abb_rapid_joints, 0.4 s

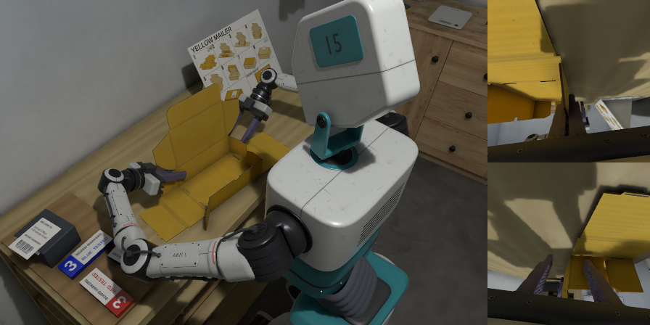R joints 64 42 -67 57 124 -79 -83, 556 -184 37, -4 79 -61, -100 2 9, 66. L joints 57 29 -57 58 118 -74 -78, 559 55 45, -6 -87 -49, 100 -2 -9, 3. Torso joints 290. Base. Camera -229 599 1025, 49 -52 -70, -73 -69 0
T_ROB_R: MoveAbsJ [63.9,41.6,-67.0,57.0,123.8,-78.7,-82.8], vmax, fine, tool0;
T_ROB_R: g_MoveTo 66.3;
T_ROB_L: MoveAbsJ [57.4,28.8,-56.8,58.3,118.0,-73.5,-77.5], vmax, fine, tool0;
T_ROB_L: g_MoveTo 2.6;
Set_torso [290.4];
Set_base [0.0,0.0,0.0];

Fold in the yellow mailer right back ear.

T_ROB_R: MoveAbsJ [59.9,38.7,-63.2,56.7,127.8,-76.3,-84.6], vmax, fine, tool0;
T_ROB_R: g_MoveTo 30.3;
T_ROB_L: MoveAbsJ [56.9,29.0,-57.0,59.0,117.4,-72.3,-76.9], vmax, fine, tool0;
T_ROB_L: g_MoveTo 0.0;
